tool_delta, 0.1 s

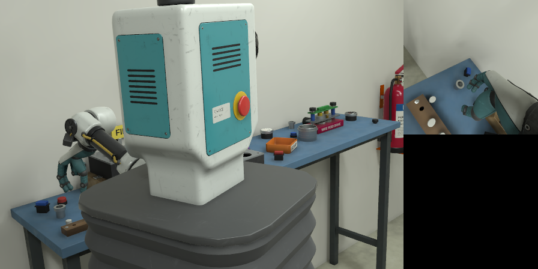R -386 447 1244, 1 100 0, -88 1 48, 41, tips 15 19 125, 24 75 125, 6 75 125, -10 40 66, -22 39 60. Base. Camera 535, -1 24 97, 100 6 0

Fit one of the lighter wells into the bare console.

R518536513499500486501t500500500i500500500m500500500r500500500l500500500 B500500500
